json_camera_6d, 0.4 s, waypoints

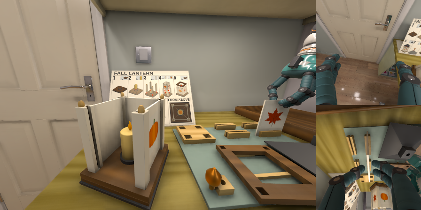R 413 -14 357, -40 89 22, 8 27 -96, 16, tips 0 -16 146, 12 16 147, -12 17 147. L -472 -128 89, -15 44 89, 98 -6 20, 126, tips 0 75 145, 12 -74 147, -12 -74 147. Base. Head 0 14. Camera 214, 0 -97 -24
{"right": {"position": [0.413, -0.014, 0.357], "rotation": [0.914, 0.365, 0.179, 0.081, 0.268, -0.960], "gripper": 0.016, "thumb": [0.000, -0.016, 0.146], "index": [0.012, 0.016, 0.147], "middle": [-0.012, 0.017, 0.147]}, "left": {"position": [-0.472, -0.128, 0.089], "rotation": [-0.142, -0.897, 0.418, 0.978, -0.061, 0.200], "gripper": 0.126, "thumb": [0.000, 0.075, 0.145], "index": [0.012, -0.074, 0.147], "middle": [-0.012, -0.074, 0.147]}, "base": [0.000, 0.000, 0.000], "head": [-0.001, 0.245]}

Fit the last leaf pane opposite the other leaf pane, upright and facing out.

{"right": {"position": [0.413, -0.007, 0.359], "rotation": [0.915, 0.361, 0.178, 0.081, 0.268, -0.960], "gripper": 0.000, "thumb": [0.000, -0.007, 0.146], "index": [0.012, 0.007, 0.147], "middle": [-0.012, 0.009, 0.147]}, "left": {"position": [-0.472, -0.128, 0.089], "rotation": [-0.142, -0.897, 0.418, 0.978, -0.061, 0.200], "gripper": 0.126, "thumb": [0.000, 0.075, 0.145], "index": [0.012, -0.074, 0.147], "middle": [-0.012, -0.074, 0.147]}, "base": [0.000, 0.000, 0.000], "head": [-0.001, 0.245]}
